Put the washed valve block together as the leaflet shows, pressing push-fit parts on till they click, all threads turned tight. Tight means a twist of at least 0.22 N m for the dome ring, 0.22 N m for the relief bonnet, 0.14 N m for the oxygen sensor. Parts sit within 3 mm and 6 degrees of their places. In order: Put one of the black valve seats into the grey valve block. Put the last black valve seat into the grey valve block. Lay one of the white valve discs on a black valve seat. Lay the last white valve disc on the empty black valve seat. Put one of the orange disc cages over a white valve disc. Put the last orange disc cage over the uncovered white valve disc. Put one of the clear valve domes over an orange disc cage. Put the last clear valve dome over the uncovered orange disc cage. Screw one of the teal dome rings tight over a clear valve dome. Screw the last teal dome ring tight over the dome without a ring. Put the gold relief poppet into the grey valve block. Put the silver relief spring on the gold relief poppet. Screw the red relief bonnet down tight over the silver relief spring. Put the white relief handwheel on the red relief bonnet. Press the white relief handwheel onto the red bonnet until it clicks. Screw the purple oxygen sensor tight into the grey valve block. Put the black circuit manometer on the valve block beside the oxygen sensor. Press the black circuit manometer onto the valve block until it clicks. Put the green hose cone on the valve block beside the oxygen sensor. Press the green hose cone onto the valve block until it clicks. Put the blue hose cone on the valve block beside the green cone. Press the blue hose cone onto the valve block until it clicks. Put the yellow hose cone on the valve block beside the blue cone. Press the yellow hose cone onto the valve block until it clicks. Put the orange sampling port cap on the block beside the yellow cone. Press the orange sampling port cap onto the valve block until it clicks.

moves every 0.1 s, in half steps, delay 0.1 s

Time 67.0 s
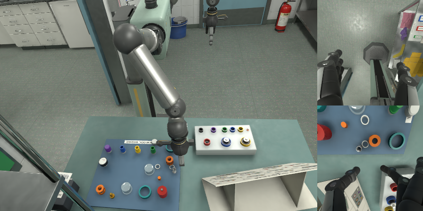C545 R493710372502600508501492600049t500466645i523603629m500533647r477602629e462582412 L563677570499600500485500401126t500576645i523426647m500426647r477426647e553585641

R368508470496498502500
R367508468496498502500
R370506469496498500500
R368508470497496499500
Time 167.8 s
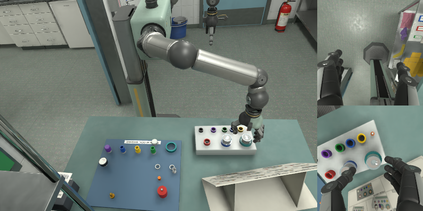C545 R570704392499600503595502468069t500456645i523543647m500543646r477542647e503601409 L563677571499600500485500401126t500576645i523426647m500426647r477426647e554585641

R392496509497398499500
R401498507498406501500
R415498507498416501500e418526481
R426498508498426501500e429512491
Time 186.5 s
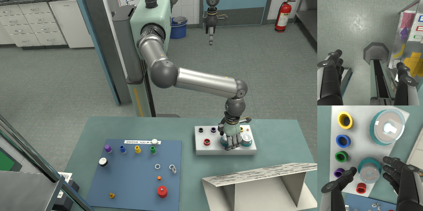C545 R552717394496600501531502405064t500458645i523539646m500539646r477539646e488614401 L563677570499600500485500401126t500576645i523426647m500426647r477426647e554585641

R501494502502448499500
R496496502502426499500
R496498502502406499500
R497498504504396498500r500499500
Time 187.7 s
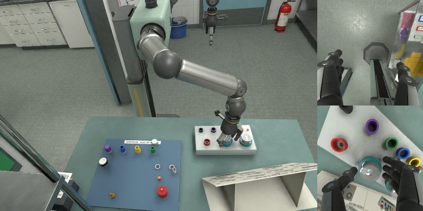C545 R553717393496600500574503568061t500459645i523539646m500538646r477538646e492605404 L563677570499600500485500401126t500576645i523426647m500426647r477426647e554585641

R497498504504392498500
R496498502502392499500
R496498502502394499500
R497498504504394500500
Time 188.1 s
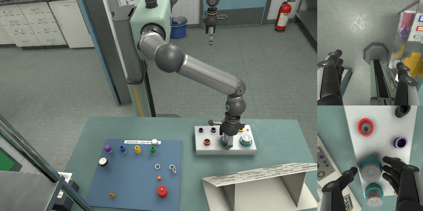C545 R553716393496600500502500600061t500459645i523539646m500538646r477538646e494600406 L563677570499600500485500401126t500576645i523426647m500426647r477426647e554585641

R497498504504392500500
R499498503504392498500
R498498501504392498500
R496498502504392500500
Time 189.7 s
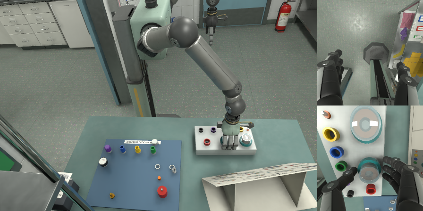C545 R553716393496600500504500400061t500459645i523539646m500538646r477538646e509585419 L563677570499600500485500401126t500576645i523426647m500426647r477426647e554585641

R498498501502460499500t500507500i500493500m500493500r500493500
R498498501500478500500t500510500i500490500m500490500r500490500
R497498504500492500500t500512500i500489500m500489500r500489500
Rt500499500i500488500m500501500r500489500
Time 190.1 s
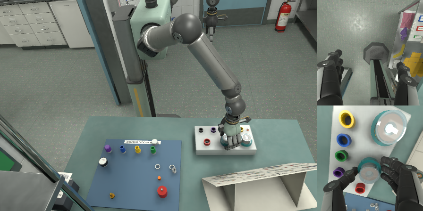C545 R553716393496600500536501407052t500463645i523533647m500533646r477532646e511584422 L563677570499600500485500401126t500576645i523426647m500426647r477426647e554585641

R498498501i500492500m500501500
Rt500501500i500501500m500499500r500501500
Rt500512498i500499499m500495499r500499499
Rt500521495i500495498m500490498r500495498
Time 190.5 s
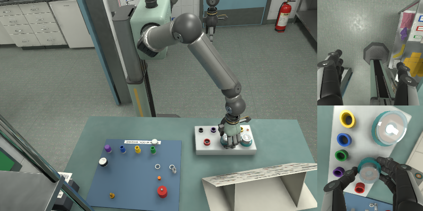C545 R553716393496600500537501407054t500462645i523525647m500534647r477524647e511584422 L563677570499600500485500401126t500576645i523426647m500426647r477426647e554585641

Rt500525493i500490497m500488497r500490497
Rm500487498
hold
hold
R498496501498522501500
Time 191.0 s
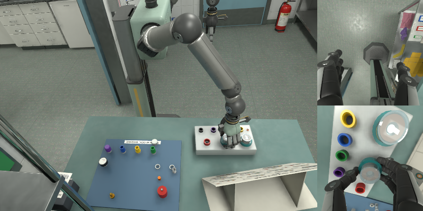C545 R553716394496600500536502407049t500466645i523525646m500533646r477524646e511584422 L563677571499600500485500401126t500576645i523426647m500426647r477426647e554585641

R498496501498548501500
R499496498497574499500
R499496498496594500500
R500496500494604501500
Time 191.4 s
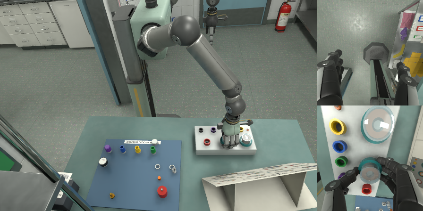C545 R553717394496600500505501400049t500466644i523525646m500533647r477524646e509585419 L563677571499600500485500401126t500576645i523426647m500426647r477426647e554585641

R500496500494606501500
R499496498496606500500
R499496498496608500500
R499494498494608501500
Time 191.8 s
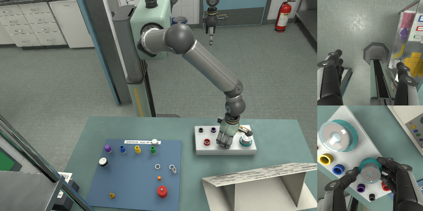C545 R553717394496600501434498425049t500467644i523525646m500534647r477524646e503590414 L563677570499600500485500401126t500576645i523426647m500426647r477426647e554585641

R499494498495608503500
R499494498495606503500
R499494498495606503500i500490497m500485496
R499494498495606503500
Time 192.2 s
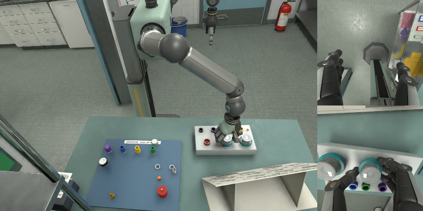C545 R553717394496600501400496496049t500467644i523525646m500534647r477525646e498595409 L563677570499600500485500401126t500576645i523426647m500426647r477426647e554585641

R499494498495608503500e489530485
R500494500495606503500
R500494500495606503500
R500494500496606500500t500520495i500489497r500489497
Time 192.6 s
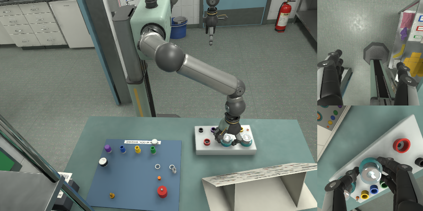C545 R553717394496600501427497569049t500467644i523525646m500534647r477525646e494601406 L563677570499600500485500401126t500576645i523426647m500426647r477426647e554585641

R500494500496604500500
R500494500496606502500
R502494499496606502500
R502492499496606502500
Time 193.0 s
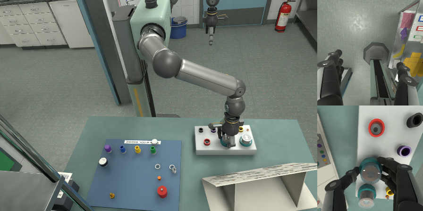C545 R552717394496600500498500600049t500468644i523525647m500534647r477525646e491606404 L563677570499600500485500401126t500576645i523426647m500426647r477426647e554585641

R503492501496606500500
R503494501496606500500
R502492499496606500500
R504492498496606500500
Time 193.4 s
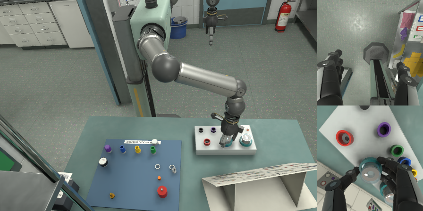C545 R552717394496600500570503572049t500467644i523525647m500534647r477524646e490609402 L563677570499600500485500401126t500576645i523426647m500426647r477426647e554585641

R504494498496606500500
R504492498496606500500
R504492498496606500500
R504494498496608500500e508494503
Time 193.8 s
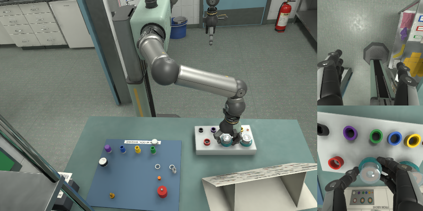C545 R552717394496600500599504511049t500466645i523524646m500533646r477524646e489612402 L563677571499600500485500401126t500576645i523426647m500426647r477426647e554585641

R504492498496608500500t500523494i500491497m500487497r500492498
R504492498496606500500
R504492498496602500500
R504492498496584500500
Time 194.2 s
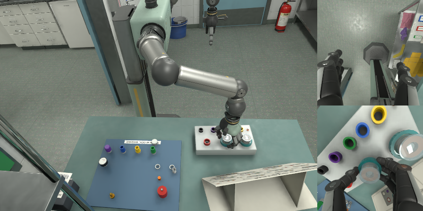C545 R552717394495600501570504429049t500466645i523523646m500533646r477523646e489612402 L563677570499600500485500401126t500576645i523426647m500426647r477426647e554585641

R504492498496562497500
R504492498496534497500
hold
hold
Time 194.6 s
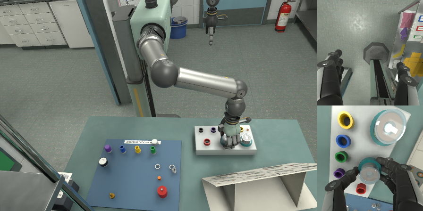C545 R552717394496600501531502405049t500466645i523523646m500532646r477523646e489614401 L563677570499600500485500401126t500576645i523426647m500426647r477426647e554585641

R499498503500500500500
hold
hold
hold
R499498503500500500500
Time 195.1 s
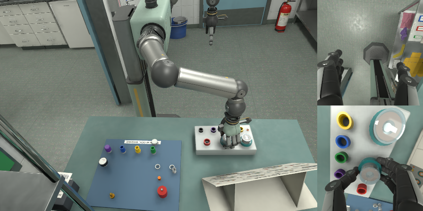C545 R552718394495600501530503405049t500466645i523524646m500533646r477524646e489614401 L563677570499600500485500401126t500576645i523426647m500426647r477426647e554585641

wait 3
Rt500522494i500492498
Rt500511498i500496499m500494499r500496499
Rt500499500i500499500m500500501r500500501
Ri500501500m500501500r500501500
hold
Rt500499500i500501500m500501500r500501500
Rt500499500i500502500m500501500r500502500
Rt500495500i500506500m500505500r500506500
Rt500493500i500514500m500507500r500514500
Rt500495500i500511500m500505500r500514500
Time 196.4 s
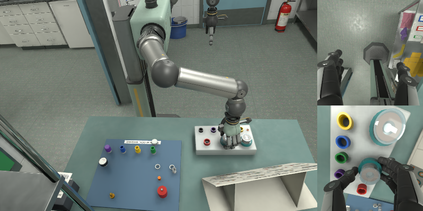C545 R552718394495600501530503405056t500462645i523527646m500536646r477527646e489614401 L563677570499600500485500401126t500576645i523426647m500426647r477426647e554585641

R496496502t500498500m500502500r500508500
Rt500501500m500499500r500502500
Rm500498500
R500496500499492498500
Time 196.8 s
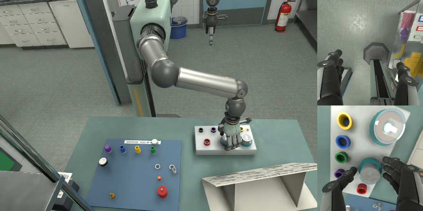C545 R552718394495600501530503405064t500458645i523538646m500540646r477539646e489614401 L563677570499600500485500401126t500576645i523426647m500426647r477426647e554585641

R502494499497482499500
R502492499499464498500
R500494500502446499500
R498498501502426499500
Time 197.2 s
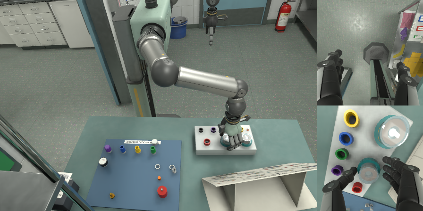C545 R553717394496600500548502412062t500459645i523538646m500539646r477539646e489613401 L563677570499600500485500401126t500576645i523426647m500426647r477426647e554585641

R499498503502408499500
R497498504504396498500
R497496504504392500500
R499496503504392500500
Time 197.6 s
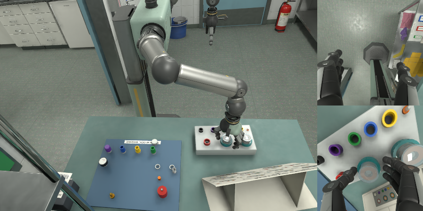C545 R553717393496600500593504464062t500459645i523538646m500539646r477539646e490610402 L563677570499600500485500401126t500576645i523426647m500426647r477426647e554585641

R498498501502394499500
R496498502502392499500e509488505
R497498504504392498500
R497498504504390500500
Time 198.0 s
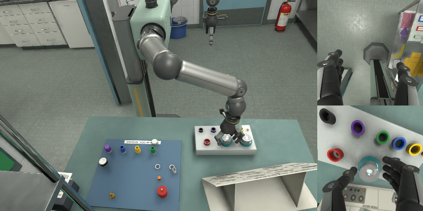C545 R553717393496600500594504533062t500459645i523538646m500539646r477539646e491607403 L563677570499600500485500401126t500576645i523426647m500426647r477426647e554585641

R496498502504392500500
R496498502504394498500
R499498503504394498500
R499498503502394499500
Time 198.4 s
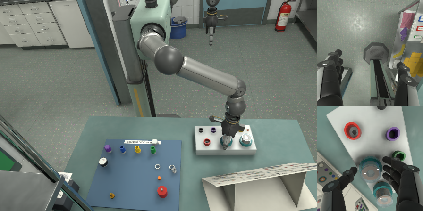C545 R553717393496600501531501595062t500459645i523538646m500539646r477538646e493602405 L563677570499600500485500401126t500576645i523426647m500426647r477426647e554585641

R497498504502394499500
R497496504504392500500
R496496502504392500500
R496498502504392498500
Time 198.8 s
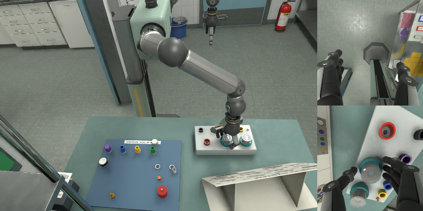C545 R553717394496600500463498593062t500459645i523538646m500539646r477538646e497597408 L563677570499600500485500401126t500576645i523426647m500426647r477426647e554585641

R496498502504394498500
R497498504504394498500
R499498503504392498500
R499498503504394500500
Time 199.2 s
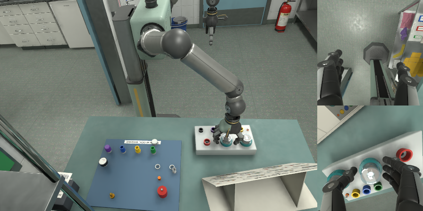C545 R553717393496600500407496537062t500459645i523538646m500539646r477538646e501592412 L563677570499600500485500401126t500576645i523426647m500426647r477426647e554585641

R497498504504392500500
R496498502504392498500e518490516
R496498502504394498500e504500503
R498498501504392498500e499504498
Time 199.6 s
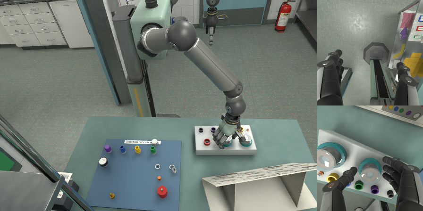C545 R553717394496600500409496459062t500459645i523538646m500539646r477538646e506588416 L563677571499600500485500401126t500576645i523426647m500426647r477426647e554585641

R499498503504392498500e502504499
R499496503504394500500e504502500
R499496503504392500500
R496498502504404498500
